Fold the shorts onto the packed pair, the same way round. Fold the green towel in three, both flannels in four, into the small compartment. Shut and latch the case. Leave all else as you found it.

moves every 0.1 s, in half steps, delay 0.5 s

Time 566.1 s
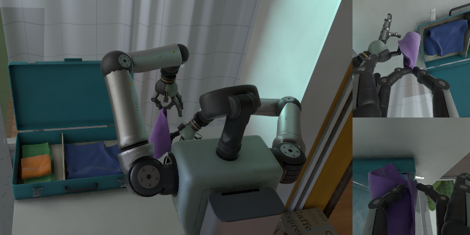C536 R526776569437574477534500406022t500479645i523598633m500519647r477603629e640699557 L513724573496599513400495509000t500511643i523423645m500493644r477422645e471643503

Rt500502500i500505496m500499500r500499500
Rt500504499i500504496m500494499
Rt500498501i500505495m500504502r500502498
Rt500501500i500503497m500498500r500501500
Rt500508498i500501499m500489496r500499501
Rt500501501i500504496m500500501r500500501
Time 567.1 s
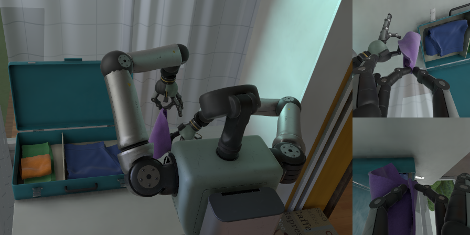C536 R526776569437574477534500406014t500482644i523598633m500514646r477603629e640699557 L513724573496599513400495509000t500511643i523423645m500493644r477422645e471643503

Rt500504500m500496500
Rt500505500m500496500
Rt500505500m500496500
Rt500505500m500496500
Rt500506500m500495500
Rt500507499m500494499
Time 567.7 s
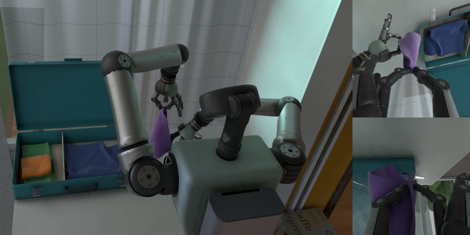C536 R526776569437574477534500406007t500486645i523598633m500511646r477602629e640699557 L513724573496599513400495509000t500511643i523423645m500493644r477422645e471643503

Rt500505498m500494498
Rt500516492i500503498m500477488r500497503
Rt500526485i500499500m500464476r500494505
Rt500530481i500496503m500458469r500494505
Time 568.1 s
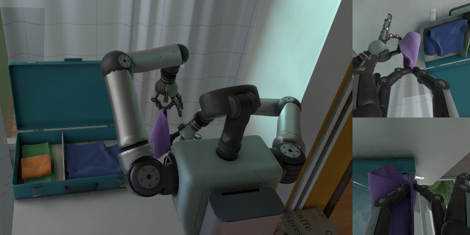C536 R526776569437574477534500406002t500489646i523598633m500508647r477602629e640699557 L513724573496599513400495509000t500511643i523423645m500493644r477422645e471643503

Ri500494505r500494505
R498498499i500493505r500494505
Ri500493505m500459470r500494505
Ri500494504r500494504
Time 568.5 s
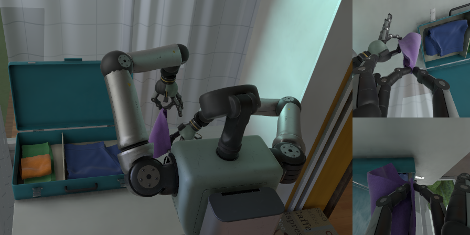C536 R526776569437574477534500406000t500490646i523599633m500508647r477601630e640699557 L513724573496599513400495509000t500511643i523423645m500493644r477422645e471643503

R501498498i500494504
Ri500495503r500497502
Rr500496503
Rr500495503
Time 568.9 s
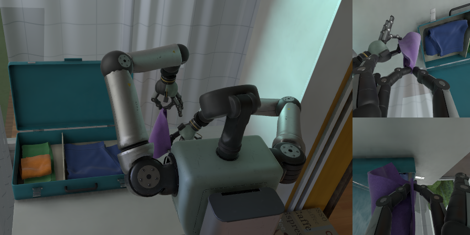C536 R526776570437574477534500406000t500491646i523592638m500507647r477594636e639699557 L513724573496599513400495509000t500511643i523423645m500493644r477422645e471643503

Ri500498501r500498501
Rr500501499
Ri500498501r500499500
hold
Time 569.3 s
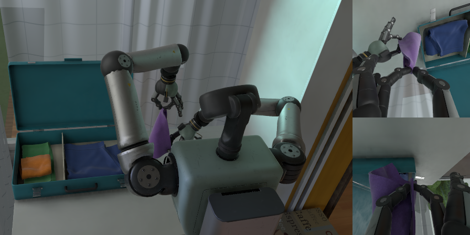C536 R526776570437574477534500406000t500491646i523585642m500507647r477589640e639699557 L513724573496599513400495509000t500511643i523423645m500493644r477422645e471643503

Rr500496502
Ri500498501r500496502
Rr500496502
hold
Rr500497501 L499498497500498500500
hold
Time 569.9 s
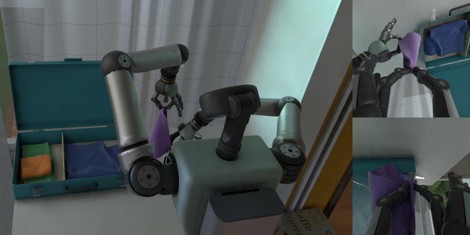C536 R526776570437574477534500406000t500491646i523583643m500507647r477584643e639699557 L513724573496599513400495509000t500511643i523423645m500493644r477422645e471643503

R501498498r500498501 L499498497501498498500
R503498499 L499500497501496498500
R503498499501500498500 L499500497499494497500
R503498499r500499500 L499498497498494499500
R504498500501500498500 L499498497501492498500e506496501
R508496502502500496500 L501500498502488496500e505494498
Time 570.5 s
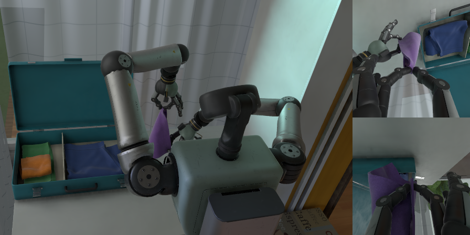C536 R526776570437574477534500406000t500491646i523581644m500507647r477579645e639699557 L513724573496599513400495508000t500511643i523423645m500493644r477422645e471643503

R510496502503500495500 L498500499500484496500e507494499
R509496504503502495500 L498502499498480495500
R511496505504502495500 L497502501499478493500
R513494506504502495500 L497504501499476493500
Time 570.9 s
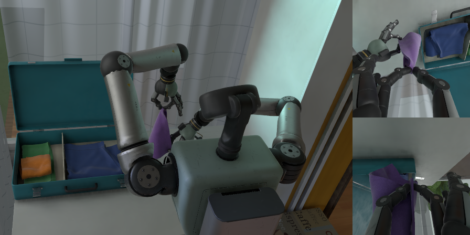C536 R527776570438575477534500406000t500491646i523581644m500507647r477578645e640699557 L513725573497599512400496504000t500511643i523423645m500493644r477422645e471643503

R513494506503500495500 L497502501499476493500
R513494506503500495500 L498502499499476493500
R514494504503502493500 L498502499499476493500
R514494504505502494500 L497502501500476496500
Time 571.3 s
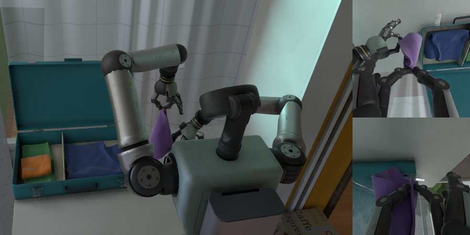C536 R529776571440577479534501406000t500491646i523581644m500507647r477577645e640697557 L513725573499599512400500491000t500511643i523423645m500493644r477422645e471642503

R514494507504502495500 L497502501500476496500e498506504
R514494507503502495500 L498504499499476493500
R514494507503500493500 L498504499499476493500
R513492506503500493500 L496504500499476493500
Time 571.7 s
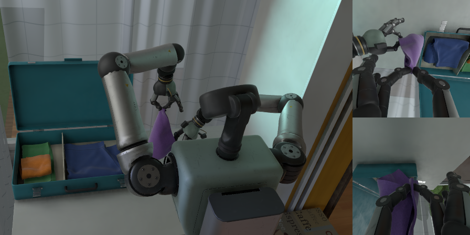C536 R532775573443580481533502406000t500491646i523581644m500507647r477577645e640695556 L512726574502599511404505473000t500511643i523423645m500493644r477422645e469644504

R513492506503502493500 L496504500499478493500
R514492507504502495500 L496504500499478493500
R516492508504502495500 L498506499499476493500
R516490508503502493500 L498506499501474494500
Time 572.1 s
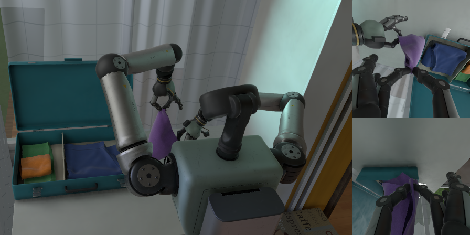C536 R535774575446582484532503405000t500491646i523581644m500507647r477577645e641693556 L512727575504599511410508458000t500511643i523423645m500493644r477422645e467646504

R514490507503500493500 L498506499500476496500
R514490507505500494500 L496506500498476495500
R516492508505502494500 L497506501499476493500
R516490508503502493500 L497506501499476493500
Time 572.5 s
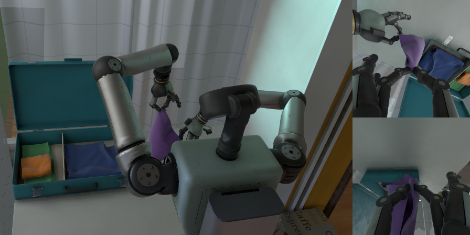C536 R539773577450585487531504405000t500491646i523581644m500507647r477577645e642690556 L511728576507599511420513441000t500511643i523423645m500493644r477422645e465649505

R518488509504502491500 L498508499499476493500
R518488509506502492500 L497510501499476493500e492510503
R518486509505502494500 L497510501499476493500
R518484509503502493500 L497510501501476494500
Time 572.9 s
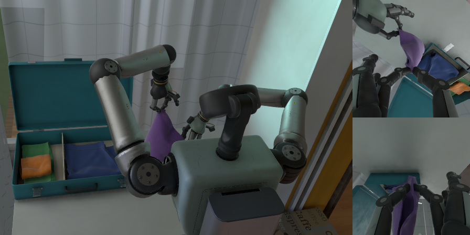C536 R542771579454588490531505405000t500491646i523581644m500507647r477577645e642688555 L511730576509599512433515427000t500511643i523423645m500493644r477422645e462651505

R520486509504502491500 L498512499501476494500
R521484512507502490500 L497514501499476493500
R522480515507502490500 L496516503499476493500
R525478516506502487500 L498520504499476493500
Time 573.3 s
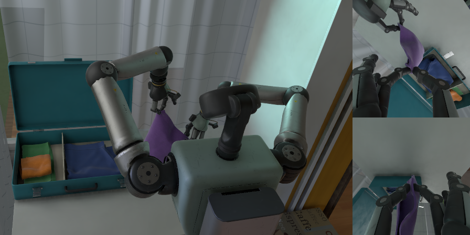C536 R546769582459591494529507405000t500491646i523581644m500507647r477577645e642685555 L511732577512598513448518416000t500511643i523423645m500493644r477422645e459654506

R527474517507502486500 L503522504499476493500
R527474517509502486500e486468496 L503524504500478496500
R525474518509504486500 L505524504500480496500
R525472518509504486500 L506524505500482496500
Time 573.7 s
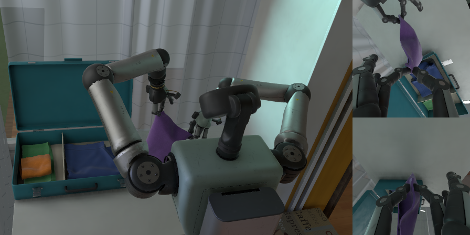C536 R551766585465594498528509404000t500491646i523581644m500507647r477577645e642681554 L510735578514598515465520409000t500511643i523423645m500493644r477422645e457657506

R523472517509502485500 L506524505500486496500
R523474517509502485500 L509524509500488496500
R519476516509504486500 L510522507499492497500
R517478515509504486500 L510518507501496498500
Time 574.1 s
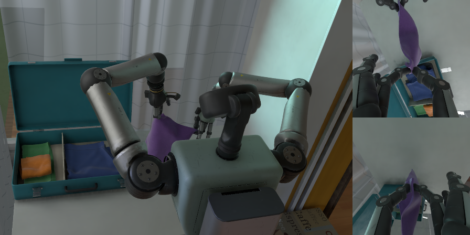C536 R557761589474596503528511405000t500491646i523581644m500507647r477577645e641676553 L511741579515597517482520404000t500511643i523423645m500493644r477422645e455662507

R515480511508502488500 L511516505
R512484508505502489500 L509512504
R508488506503502493500 L505510503
R507492503503502495500 L504506502
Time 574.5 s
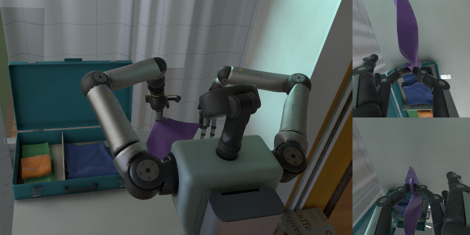C536 R562756593484598510527514405000t500491646i523581644m500507647r477577645e638670552 L513746581517597518492520402000t500511643i523423645m500493644r477422645e454666509

R504494502 L504502500
R502494501504500497500 L504502500
R503496499
R501496498 L501500498
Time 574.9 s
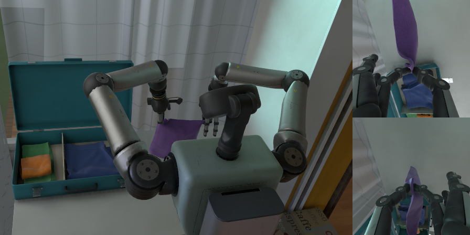C536 R565752596493599515526516405000t500491646i523581644m500507647r477577645e635666552 L515750583517597519493520402000t500511643i523423645m500493644r477422645e456669512

hold
R501498498
hold
hold
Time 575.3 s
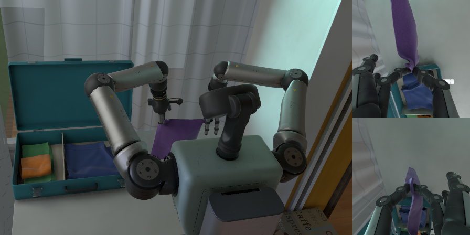C536 R566751597495598517526517405000t500491646i523581644m500507647r477577645e634665552 L515751584517597519493520402000t500511643i523423645m500493644r477422645e457669512

hold
hold
hold
hold
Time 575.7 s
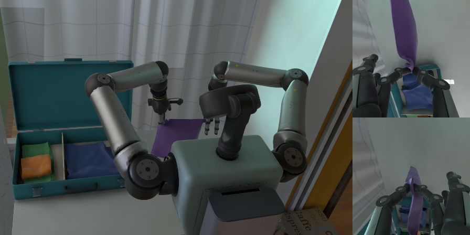C536 R566751598495598517526517405000t500491646i523581644m500507647r477577645e634665552 L515751584517597519493520402000t500511643i523423645m500493644r477422645e457669513

hold
hold
hold
hold
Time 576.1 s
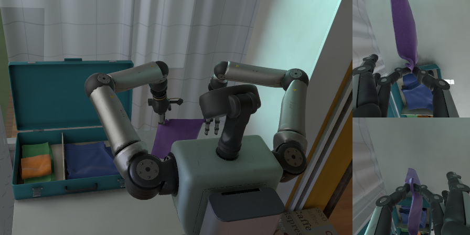C536 R566751598495598517526517405000t500491646i523581644m500507647r477577645e634665552 L516751584517597519493520402000t500511643i523423645m500493644r477422645e457669513

hold
hold
hold
hold
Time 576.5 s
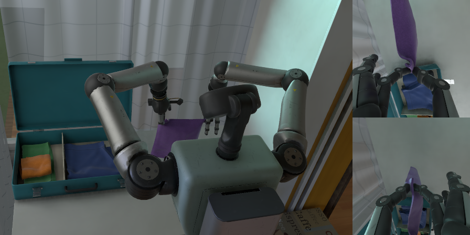C536 R566751598495598517526517405000t500491646i523581644m500507647r477577645e634665552 L515751584517597519493520402000t500511643i523423645m500493644r477422645e457669513

hold
hold
hold
hold
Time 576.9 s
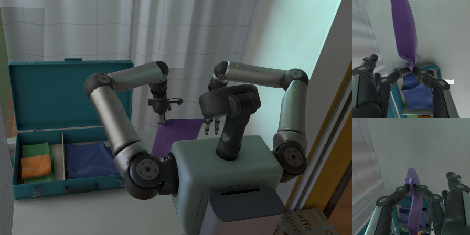C536 R566751598495598517526517405000t500491646i523581644m500507647r477577645e634665552 L515751584517597519493520402000t500511643i523423645m500493644r477422645e457669513

hold
hold
hold
hold
